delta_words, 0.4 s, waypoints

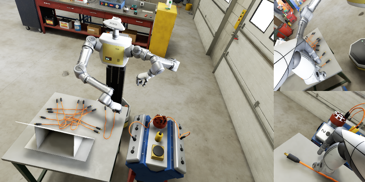R -24 1130 958, -2 98 17, 100 1 2, 15, tips 15 29 134, 16 72 135, 7 47 80, -11 43 71. L 157 857 1044, 4 100 3, 99 -3 -11, 15, tips 15 -29 134, 16 -73 135, 7 -46 80, -11 -44 71. Base. Camera 1200, 10 66 74, 99 -14 0

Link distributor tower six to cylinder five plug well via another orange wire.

R left 11 down 35 away 58 cw 1 open 1t499500500i500500500m500500501r500500500 L right 0 open 1t500500500i500500500m500500499r500500500 B500500500
